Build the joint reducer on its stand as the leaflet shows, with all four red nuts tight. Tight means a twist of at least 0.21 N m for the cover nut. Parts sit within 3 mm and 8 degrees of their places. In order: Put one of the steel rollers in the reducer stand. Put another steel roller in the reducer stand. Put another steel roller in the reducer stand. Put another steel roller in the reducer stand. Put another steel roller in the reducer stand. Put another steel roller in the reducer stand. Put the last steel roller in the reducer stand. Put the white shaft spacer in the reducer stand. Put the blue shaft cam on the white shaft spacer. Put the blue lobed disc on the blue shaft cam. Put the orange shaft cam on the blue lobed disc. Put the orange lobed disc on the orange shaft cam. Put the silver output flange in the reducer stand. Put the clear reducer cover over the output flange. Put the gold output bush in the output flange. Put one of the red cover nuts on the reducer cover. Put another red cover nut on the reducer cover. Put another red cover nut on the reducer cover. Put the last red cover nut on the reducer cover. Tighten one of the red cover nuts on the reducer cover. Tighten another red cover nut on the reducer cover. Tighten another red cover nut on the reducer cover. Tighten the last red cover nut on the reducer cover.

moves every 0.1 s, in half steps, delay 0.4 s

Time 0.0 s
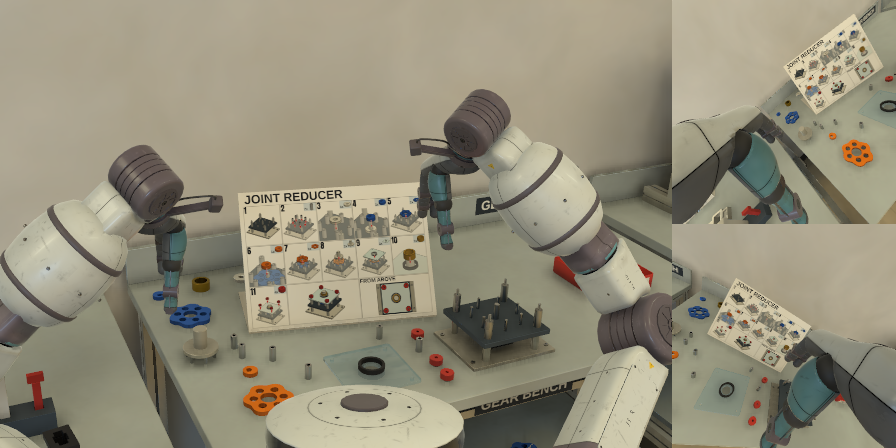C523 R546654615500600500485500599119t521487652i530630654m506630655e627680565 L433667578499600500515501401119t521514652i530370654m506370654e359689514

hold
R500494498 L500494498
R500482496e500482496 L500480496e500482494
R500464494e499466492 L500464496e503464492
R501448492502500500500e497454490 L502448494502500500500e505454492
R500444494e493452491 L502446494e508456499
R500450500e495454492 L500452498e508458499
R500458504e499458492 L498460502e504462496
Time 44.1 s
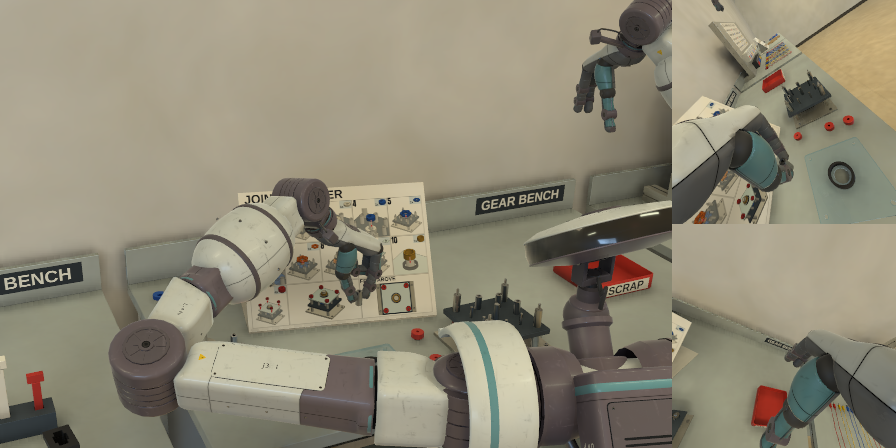C523 R635625695501600501486499599119t521487652i530630654m506630655e715651639 L520704645503600502416503446000t522456653i524426654m509445582e431685547

L632492526502506501500e547482618
L626498525503506499500e551484609
L608516521501504498500e548490590
L582534515501504498500e536502564
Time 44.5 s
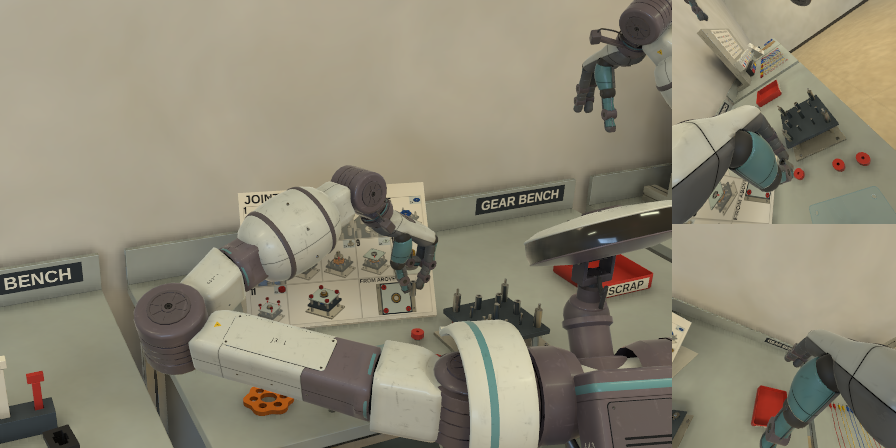C523 R635625695501600501486499599119t521487652i530630654m506630655e715651639 L548701650503600502414503450000t522456653i524426654m509445582e438680571

L547540509e519508534
L518536504e503512508
L499522502e495512496
L498512499
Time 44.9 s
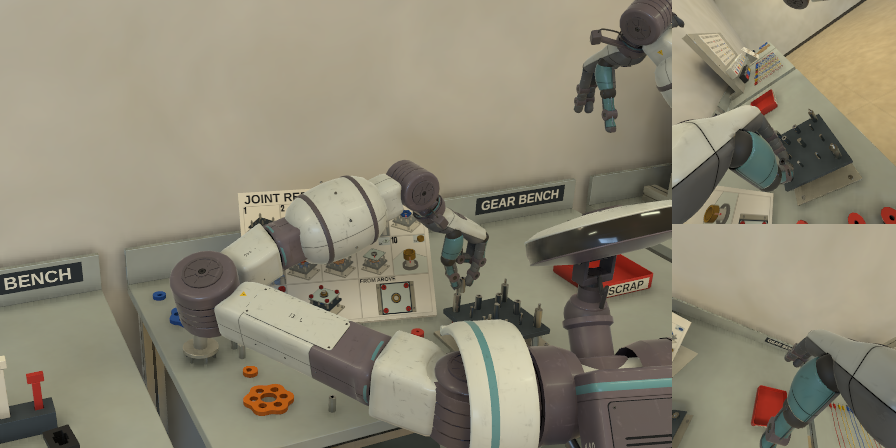C523 R635625695500600501486499599119t521487652i530630654m506630655e715650639 L570704655502600502412503453000t521456653i524426654m509445582e448678591

hold
L499502502
hold
hold
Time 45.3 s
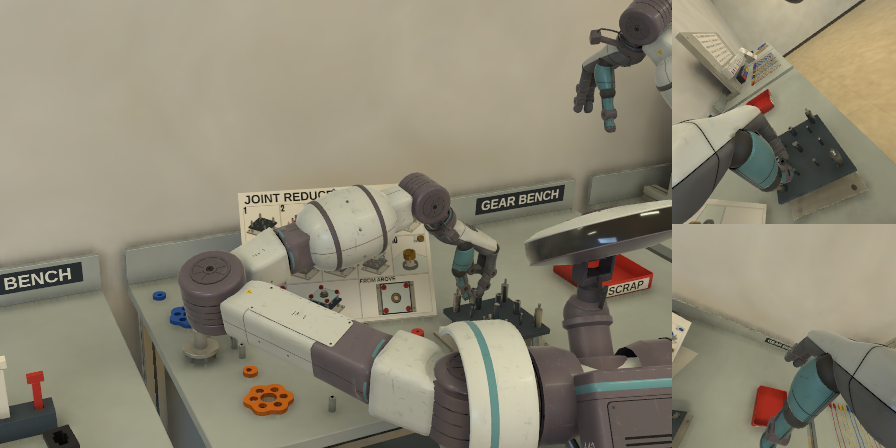C523 R635625695501600501486499599119t521487652i530630654m506630655e715651639 L573709655503600503412504453000t521456653i524426654m509445582e449680593

hold
L500504500
L500508500
L499510502
L499508502
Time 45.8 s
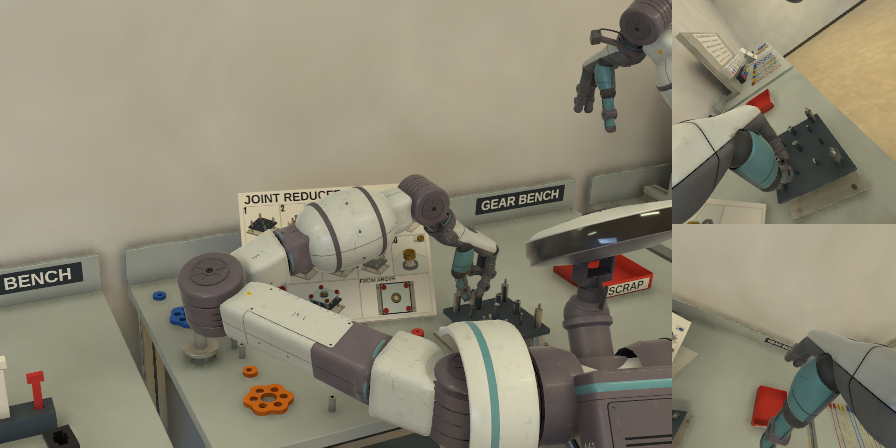C523 R635625695500600501486499599119t521487652i530630654m506630655e715650639 L572709655503600503412504453000t521456653i524426654m509445582e449680593

L500506500
L501504498
L500506500
L500508500
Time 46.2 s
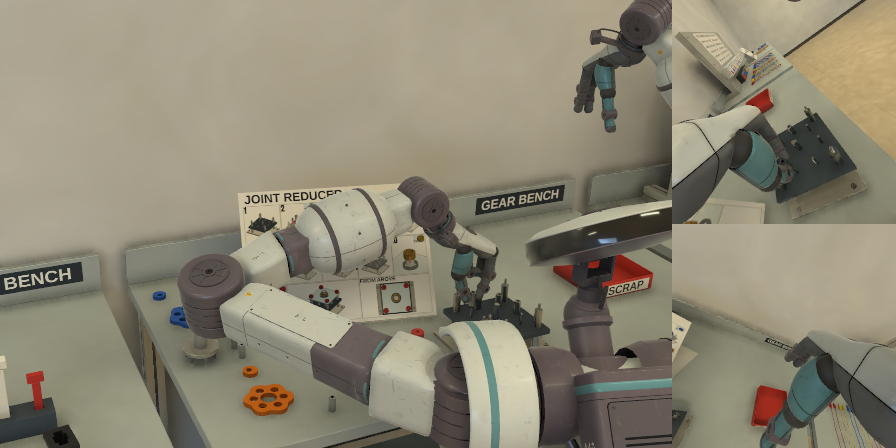C523 R635625695500600501486499599119t521487652i530630654m506630655e715650639 L572711656503600503412504453000t521456653i524426654m509445582e448681592

L500506500
L500504500
L500504500
hold
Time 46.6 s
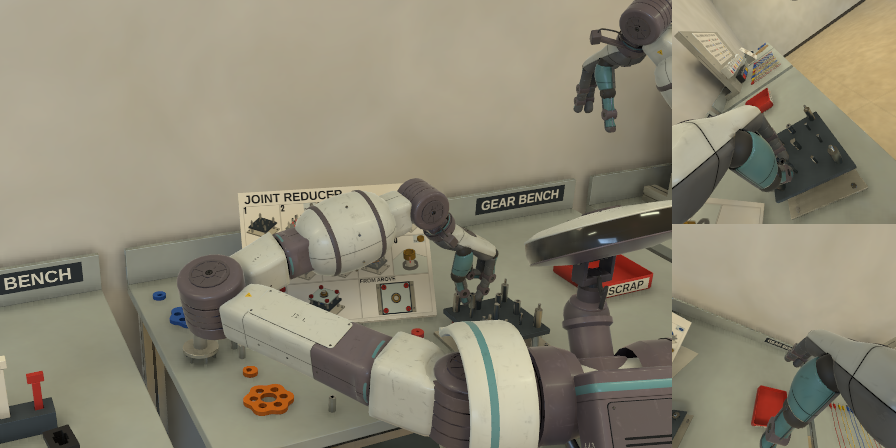C523 R635625695500600501486499599119t521487652i530630654m506630655e715650639 L572712656503600503412504453000t521456653i524426654m509445582e448681592

hold
hold
L501510498504500500500t501492498i501508498m500499498
L499520497509500500500t501491498
